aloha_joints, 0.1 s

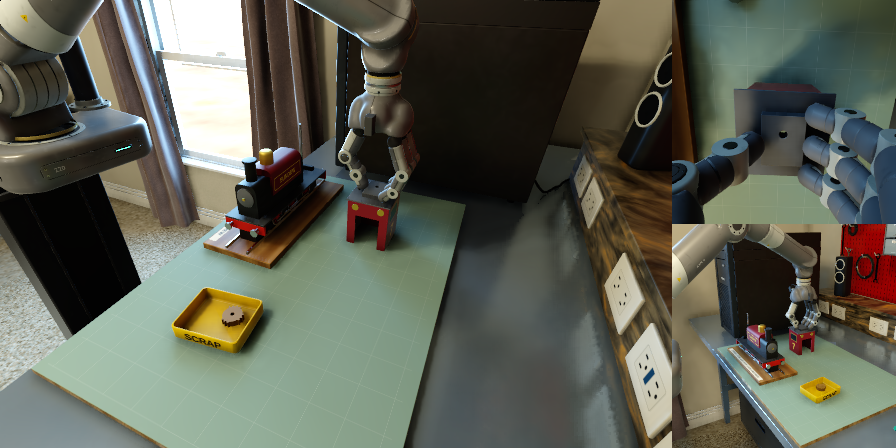R joints -19 46 9 70 -25 75 -2, 675 298 142, 0 6 -100, 99 14 1, 33, tips 0 -29 175, 30 26 177, 0 27 178, -30 25 178. Torso joints 773. Base. Camera 938 -274 456, -44 71 -55, 84 54 2
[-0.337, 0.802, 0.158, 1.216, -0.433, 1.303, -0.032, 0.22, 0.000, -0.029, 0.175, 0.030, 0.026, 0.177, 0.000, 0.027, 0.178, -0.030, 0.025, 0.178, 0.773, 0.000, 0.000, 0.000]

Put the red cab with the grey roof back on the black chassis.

[-0.335, 0.804, 0.158, 1.219, -0.433, 1.299, -0.032, 0.19, 0.000, -0.028, 0.175, 0.030, 0.024, 0.177, 0.000, 0.025, 0.177, -0.030, 0.025, 0.178, 0.772, 0.000, 0.000, 0.000]
